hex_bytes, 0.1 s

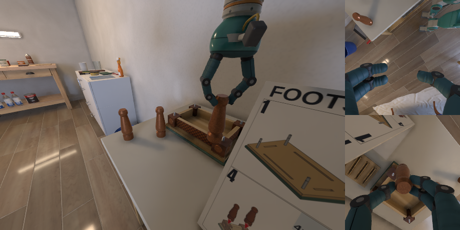R 118 93 260, 0 100 0, -100 0 6, 21, tips 0 -19 145, 12 20 146, -12 18 146. L -302 -38 162, 0 100 0, 4 0 -100, 48, tips 0 33 130, 12 -32 131, -12 -32 130. Base. Head 0 28. Camera 1067, 0 47 88, 100 0 0

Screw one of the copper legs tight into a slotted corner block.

75078B7F27FD800902F288008008008008008008008008008008008008008008009E1800800800800800800800800800800800800800800
